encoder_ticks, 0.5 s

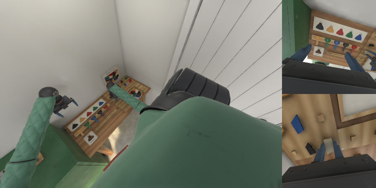R joints 9 16 1 88 15 -97 93, 696 -411 31, 0 0 -100, -100 7 0, 27. L joints 44 15 -54 92 44 -106 55, 763 -35 262, 0 0 -100, 0 -100 0, 110. Torso joints 945. Base. Camera 107 -64 930, 34 -50 -80, -83 -57 1
2151,2226,2055,3047,2224,947,3105,27,2549,2216,1433,3091,2548,841,2676,110,945,0,0,2048

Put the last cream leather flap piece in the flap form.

2102,2248,2118,3096,2243,929,3140,25,2549,2216,1434,3092,2548,840,2677,110,944,0,0,2048
